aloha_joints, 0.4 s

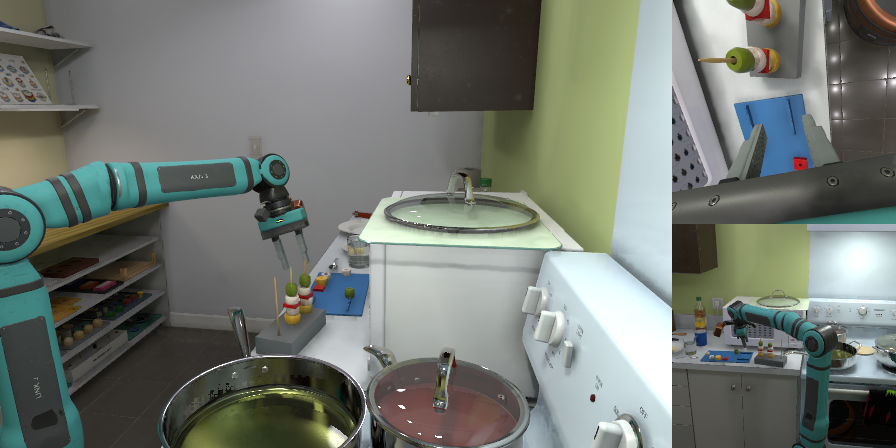R joints -46 -8 99 -18 83 -38, 487 336 132, 29 -15 -95, -95 7 -30, 42. Base. Camera 642 -783 491, -5 97 -23, 100 5 -2
[-0.796, -0.134, 1.734, -0.317, 1.445, -0.661, 0.38, 0.000, 0.000, 0.000]

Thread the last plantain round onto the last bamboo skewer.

[-0.800, -0.099, 1.734, -0.196, 1.269, -0.395, 0.38, 0.000, 0.000, 0.000]
